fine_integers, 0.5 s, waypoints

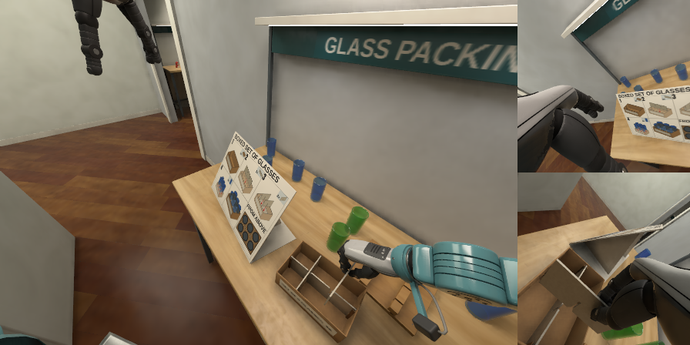R 378 -133 148, 8 1 -100, 53 85 5, 0, tips 15 40 124, 20 53 126, 4 53 125. L 397 329 574, 0 0 -100, -100 0 0, 96, tips 15 12 123, 21 -106 124, 4 -106 125. Base. Camera 122 24 617, 75 22 -62, 28 -96 0
37795,-13262,14820,8435,29471,418,0,1481,4004,12437,2030,5294,12571,425,5332,12515,39688,32925,57351,22212,-22200,-3,9600,1516,1197,12310,2121,-10566,12424,413,-10620,12530,0,0,0

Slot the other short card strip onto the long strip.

37605,-12076,14145,7259,29763,485,0,1619,5331,11984,1981,4276,12175,449,4848,12298,39697,32919,57338,22209,-22202,-2,9600,1516,1197,12310,2122,-10566,12424,413,-10620,12530,-4,-4,0
